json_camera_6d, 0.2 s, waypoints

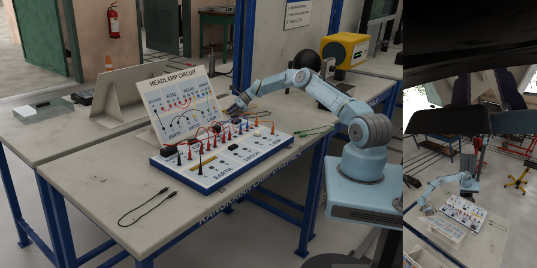R 146 -126 1835, -80 60 9, 21 42 -89, 27. Base. Camera 666, 0 -90 -43
{"arm": {"position": [0.146, -0.126, 1.835], "rotation": [0.566, 0.688, 0.454, 0.207, 0.415, -0.886], "gripper": 0.027}, "base": [0.000, 0.000, 0.000]}

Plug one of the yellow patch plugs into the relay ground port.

{"arm": {"position": [0.147, -0.124, 1.835], "rotation": [0.566, 0.688, 0.455, 0.206, 0.416, -0.886], "gripper": 0.027}, "base": [0.000, 0.000, 0.000]}
